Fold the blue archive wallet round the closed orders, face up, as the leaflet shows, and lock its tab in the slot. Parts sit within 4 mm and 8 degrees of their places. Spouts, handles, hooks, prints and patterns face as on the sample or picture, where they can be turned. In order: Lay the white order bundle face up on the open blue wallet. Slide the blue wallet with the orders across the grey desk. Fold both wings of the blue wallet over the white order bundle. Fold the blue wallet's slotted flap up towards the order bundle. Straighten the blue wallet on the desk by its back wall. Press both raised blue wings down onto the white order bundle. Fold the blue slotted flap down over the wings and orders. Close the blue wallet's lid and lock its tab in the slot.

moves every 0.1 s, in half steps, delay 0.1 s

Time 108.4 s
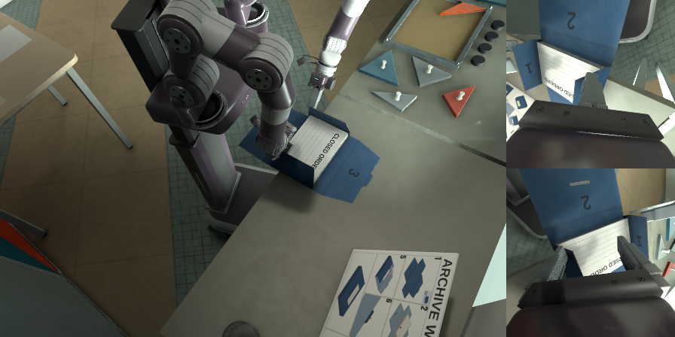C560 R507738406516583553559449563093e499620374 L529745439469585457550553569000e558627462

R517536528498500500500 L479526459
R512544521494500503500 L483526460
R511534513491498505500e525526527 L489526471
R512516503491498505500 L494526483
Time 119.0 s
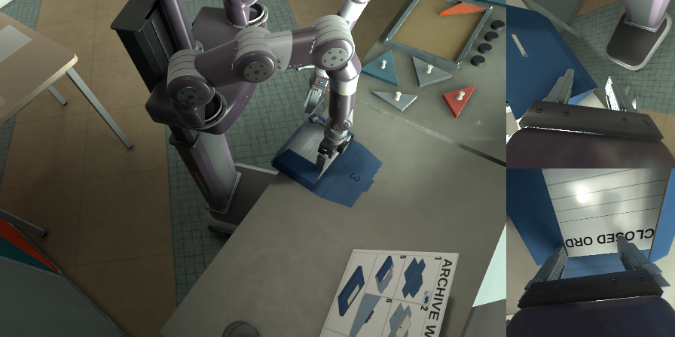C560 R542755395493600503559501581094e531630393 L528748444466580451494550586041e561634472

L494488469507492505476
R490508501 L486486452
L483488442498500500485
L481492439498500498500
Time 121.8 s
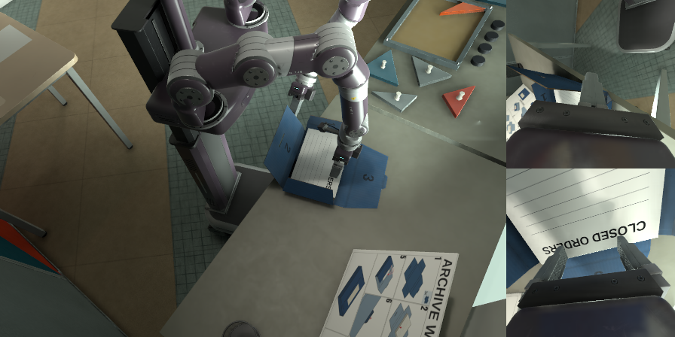C560 R552753384493600503540500592093e532630384 L512746435463578449545563563000e559637460

R516508433e500518452 L504498551
R506512434 L511498560500500500510
R500514450 L519500565498502500509
R494516467 L527504566496504498515
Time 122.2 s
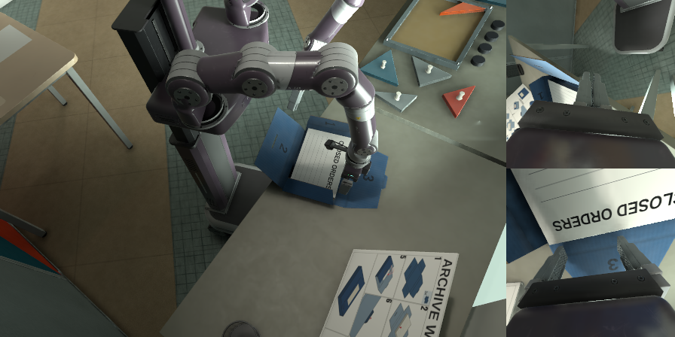C560 R554755371493600503538500592093e531634374 L515746447463577448545564562009e561637478

R494516481 L533512564489512495500
R493516487 L537518565481520494519
R495514491 L531522558479522493500
R497510494 L525520547481518494500
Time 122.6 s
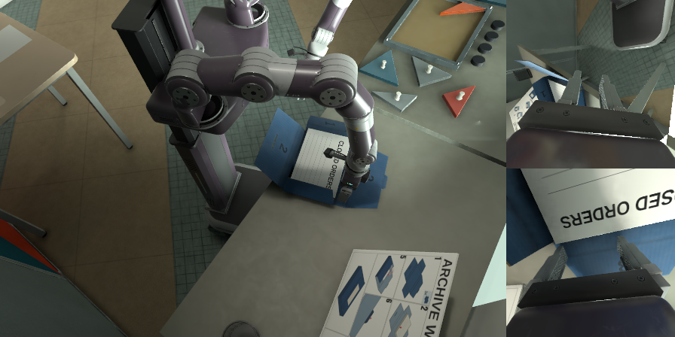C560 R554759368493600502538500592093e531637372 L522749461460572443554569548036e559640498

R496506496 L513512528488512497500
hold
hold
hold
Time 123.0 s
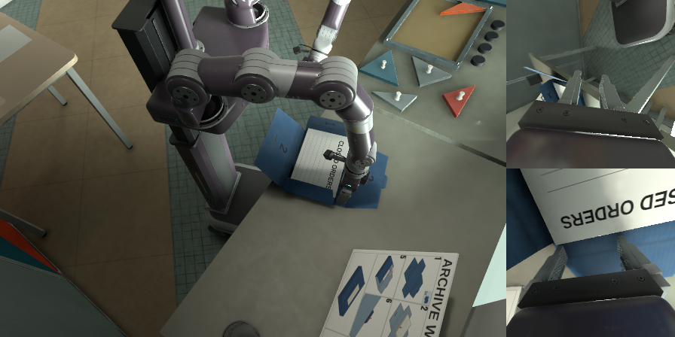C560 R553760367493600502538500592093e531638372 L524750464458569441558570542036e557642502

L498498500
hold
R498500500
R498506500
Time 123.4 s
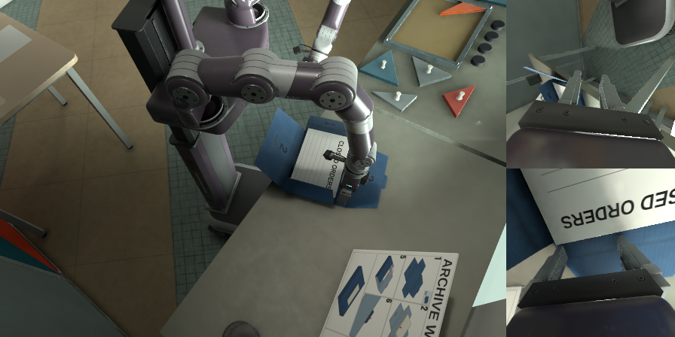C560 R553760367493600502538500592093e531638372 L524750465458569441558570542036e557642502

R498512500
R498514500
R498518498
hold
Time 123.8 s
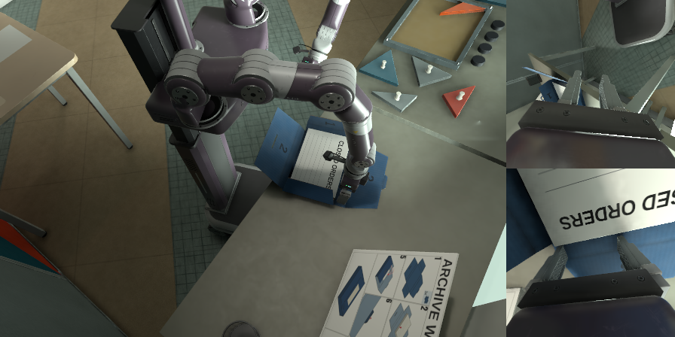C560 R553761367494600502538500592093e531639372 L524750465458569441558570542036e558642502

hold
R498518496
R496518498
R492518501502502502500
R485516508502506502500
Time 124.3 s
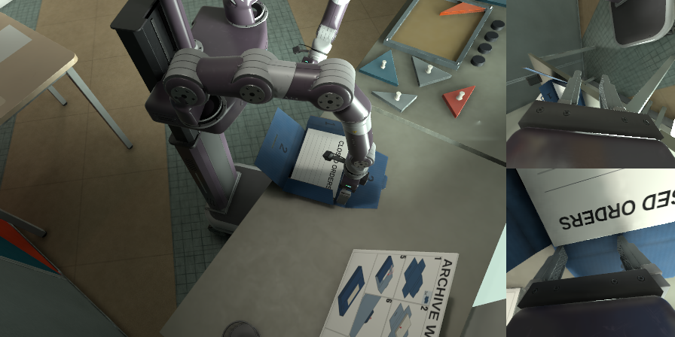C560 R553761367494600502538500592094e531639371 L524750465458569441558570542036e558642502

R476516515502512502500
R467516522502516502500
R461516526502516504500
R457516527502516504500
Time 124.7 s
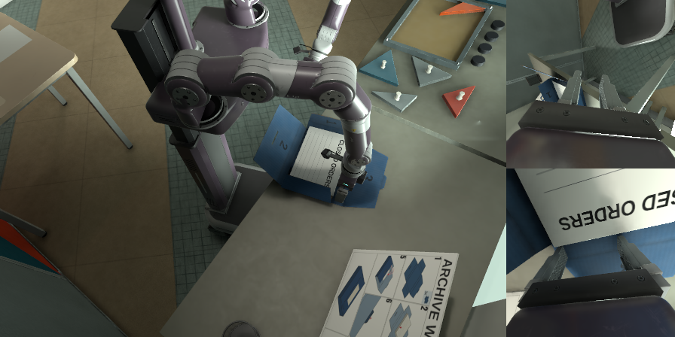C560 R551761370496600502545500589093e531637374 L524750464458569442558570542036e558642502

R459516527504516504500
R461514526503514506500
R461516524503512506500
R463514522504512504500
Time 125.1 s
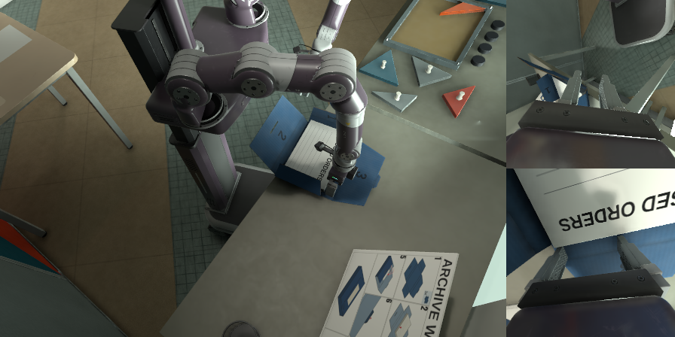C560 R546761375496600502554500584093e531636377 L524750465458569441558570542036e558642502

R463514522503512506500
R469516521504510504500
R474514515504506504500
R475514511503504506500
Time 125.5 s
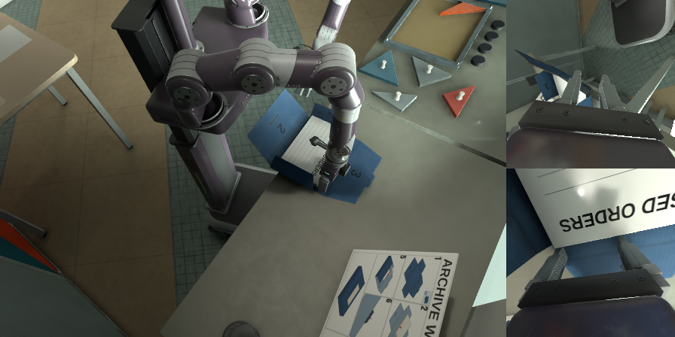C560 R541761379497600503561500580093e531635379 L524750465458569441558570542036e558642502

R481514508
R483514506504502504500
R485514504
hold
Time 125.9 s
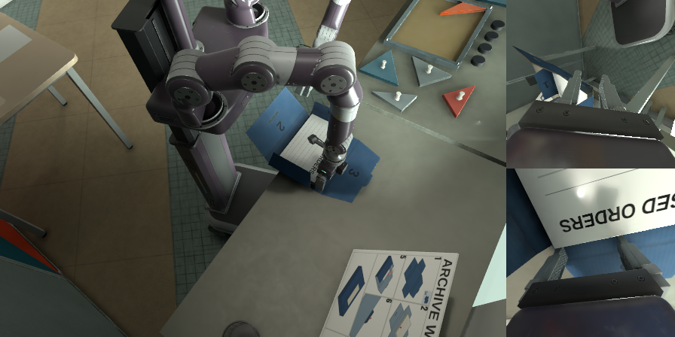C560 R540761380497600503562500579093e531635379 L524750464458569441558570542036e557642502

hold
R488514503 L522502484510492501485
L550506472522484505472
R490514501 L567506460526482505500
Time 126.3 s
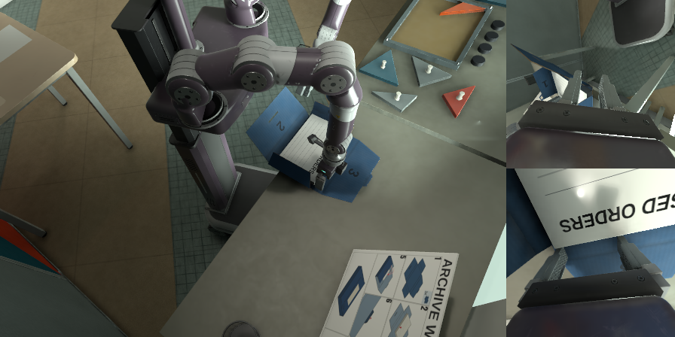C560 R540761380497600503562500578093e531635379 L527751463460572443555569547008e559640496

L576506453526482505495
L581508449518486502500
L579508447
L577510445
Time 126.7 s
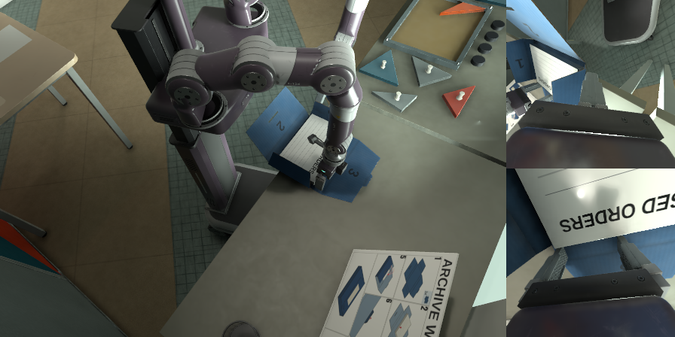C560 R540761380496600503562500578093e531635379 L544753453463579451547561563000e561639480

L575512444
L565512445
L555510444
L539508442
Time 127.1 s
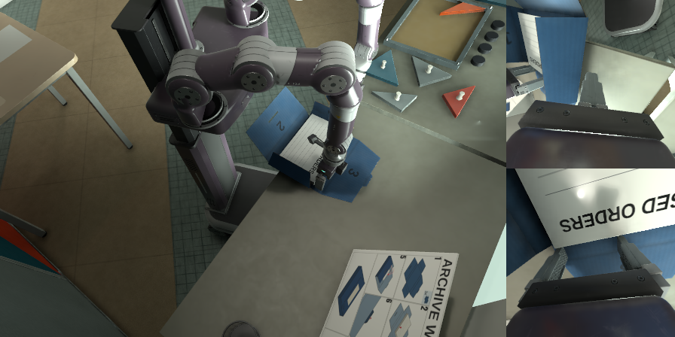C560 R540761380496600503562500578093e531635379 L559755441463579451547562563000e561644470

L525506441
L506502452
L490500465500498500500
L487502472
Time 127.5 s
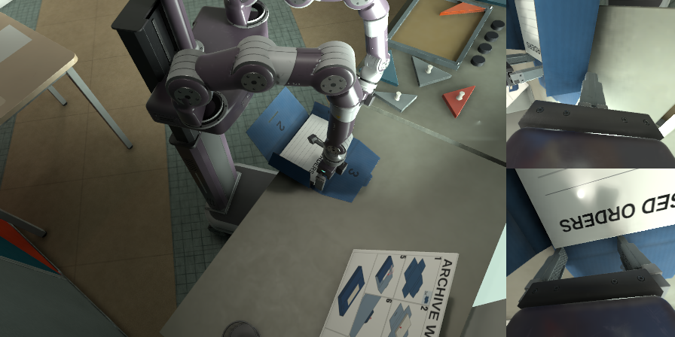C560 R540761380496600503562500578093e531635379 L563756431463579451547562563000e560646463

R492514501 L487506472
L489510475
L492512481
L491506487
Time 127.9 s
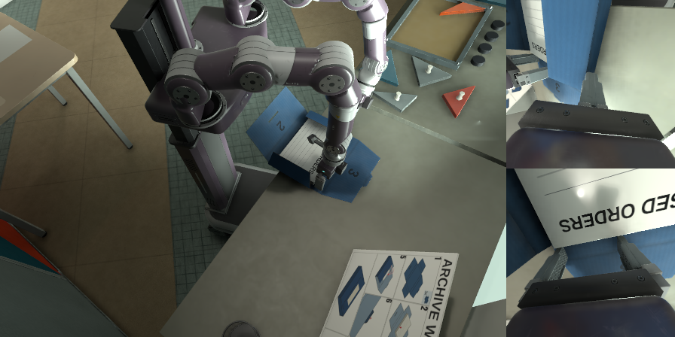C560 R540761380496600503562500578093e531635379 L561756426463578450547562563000e560646460

L493498493
hold
L495496495500500500500
hold
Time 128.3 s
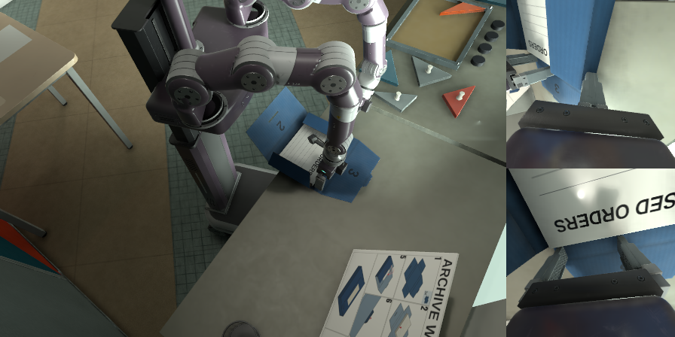C560 R540761380496600504562500578093e531635379 L560757425464579451547561564000e559646459

hold
hold
L502498504
L507498511500502500500
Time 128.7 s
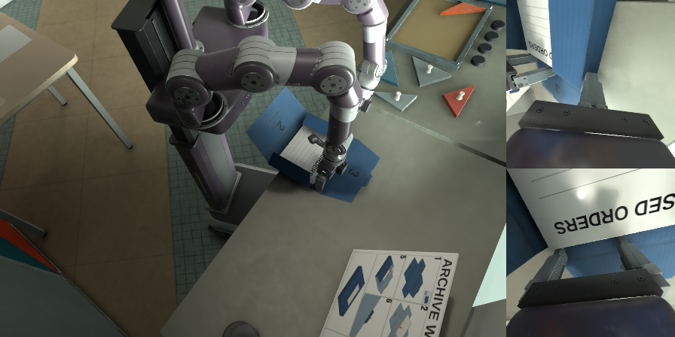C560 R540761380496600504562500578093e531635379 L560756425464579451547561564000e559645459

L512498516
R492510501 L514496518
R492494499 L516496520
R492474499 L514496522
